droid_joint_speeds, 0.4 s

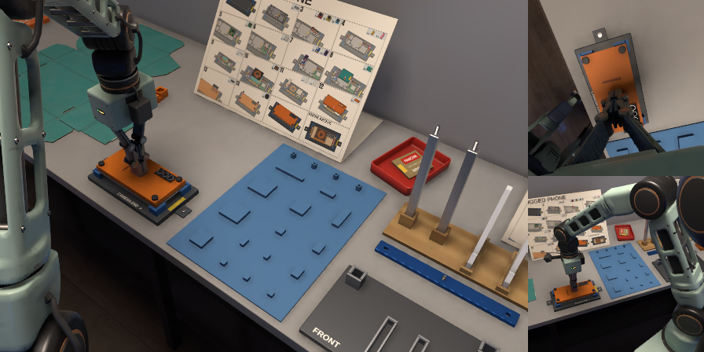R joints -19 25 2 106 -1 50 128, 468 168 56, 0 1 -100, 96 -29 0, 0. Torso joints 346. Base. Camera -86 -291 671, 68 25 -68, 36 -93 1

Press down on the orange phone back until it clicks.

[-0.23, -0.02, 0.03, -0.19, -0.01, 0.20, 0.26, 1.00, 0.000, 0.000, 0.000, 0.000]
